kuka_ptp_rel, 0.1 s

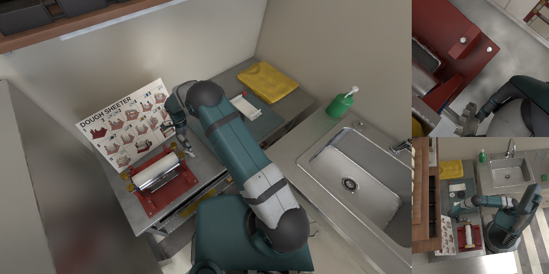R joints -34 63 78 64 -2, 417 259 75, -72 -51 -46, 37 28 -89, 11, tips 15 29 124, 15 65 125, 6 45 63. Torso joints 769. Base. Camera 9 175 856, 53 0 -85, 1 -100 0

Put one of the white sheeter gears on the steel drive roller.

PTP_REL {A1 0.00, A2 0.07, A3 0.03, A4 -0.10, A5 0.00}
GRIP(0.0)
